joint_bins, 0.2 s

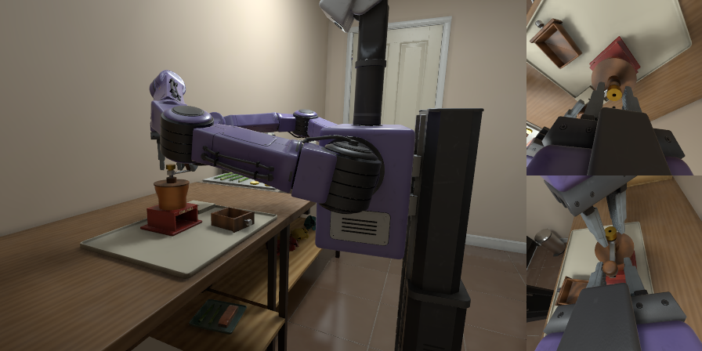R joints 110 43 72 88 138 62 98, 562 -47 174, 2 84 -54, 100 -3 0, 35. L joints 101 10 102 62 -34 -138 -130, 565 29 184, 0 1 -100, 84 54 1, 35. Torso joints 669. Base. Camera 20 779 324, 33 -92 -18, -94 -34 1

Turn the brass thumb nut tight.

128 128 128 128 128 128 128 95 141 130 106 128 135 149 198 108 128 128 128 128
